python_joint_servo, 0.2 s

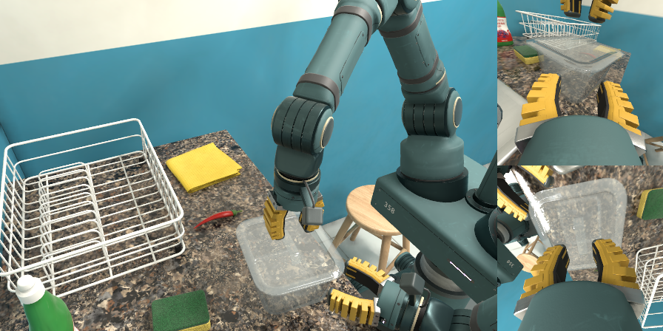R joints -24 34 -1 93 -20 62 132, 542 -18 161, 0 0 -100, 99 -13 0, 36. L joints 10 40 -5 134 107 70 -3, 483 67 72, 51 -86 -7, -86 -51 0, 51. Torso joints 98. Camera 797 351 620, -34 -72 -60, -90 43 0
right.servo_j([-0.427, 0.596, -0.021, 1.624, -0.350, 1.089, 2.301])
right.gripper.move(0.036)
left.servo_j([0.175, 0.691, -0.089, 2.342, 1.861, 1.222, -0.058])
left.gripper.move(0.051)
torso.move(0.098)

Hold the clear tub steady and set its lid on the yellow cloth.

right.servo_j([-0.416, 0.609, -0.029, 1.648, -0.356, 1.048, 2.297])
right.gripper.move(0.035)
left.servo_j([0.139, 0.715, -0.060, 2.315, 1.922, 1.196, -0.062])
left.gripper.move(0.050)
